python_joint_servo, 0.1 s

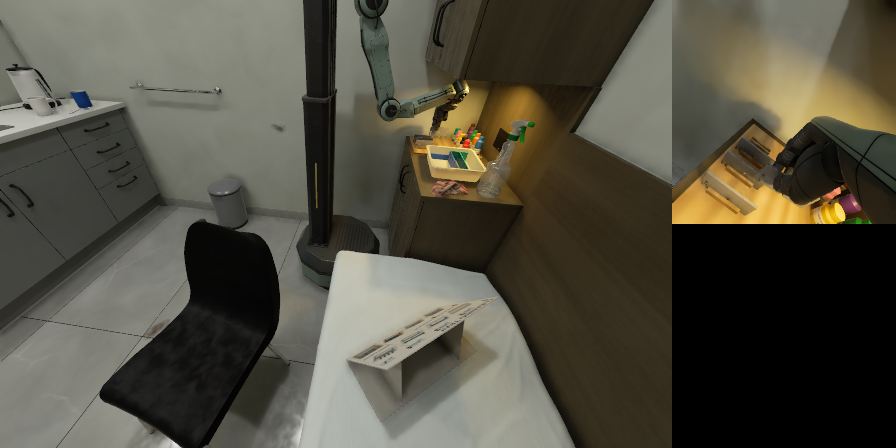R joints -15 13 98 41 -98 -67, 500 258 950, 0 8 -100, -6 99 8, 0, tips 19 47 148, 30 64 150, 8 65 149, -14 51 68. Torso joints 752. Base. Camera 164 -1278 1375, -11 78 -62, 99 17 3
arm.servo_j([-0.259, 0.233, 1.711, 0.720, -1.719, -1.176])
arm.gripper.move(0.000)
arm.move_thumb(0.019, 0.047, 0.148)
arm.move_index(0.030, 0.064, 0.150)
arm.move_middle(0.008, 0.065, 0.149)
arm.move_ring(-0.014, 0.051, 0.068)
torso.move(0.752)
base.move(0.000, 0.000, 0.000)

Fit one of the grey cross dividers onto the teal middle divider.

arm.servo_j([-0.142, 0.270, 1.667, 0.736, -1.779, -1.254])
arm.move_thumb(0.022, 0.066, 0.141)
arm.move_index(0.028, 0.053, 0.146)
arm.move_middle(0.007, 0.058, 0.145)
